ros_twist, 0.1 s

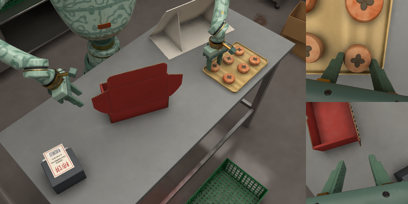R 509 -185 205, 6 47 -88, 100 -8 2, 45. L 386 452 27, 10 2 -99, 24 -97 0, 50. Base. Camera 1238 -153 1113, -55 19 -81, 33 94 0

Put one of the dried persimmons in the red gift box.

right_twist: {linear: {x: 0.000, y: 0.000, z: 0.000}, angular: {x: 0.00, y: 0.00, z: 0.00}}
right_gripper: {position: 0.045}
left_twist: {linear: {x: 0.009, y: -0.020, z: 0.139}, angular: {x: 0.00, y: 0.00, z: 0.00}}
left_gripper: {position: 0.046}
cmd_vel: {linear: {x: 0.000, y: 0.000}, angular: {z: 0.00}}
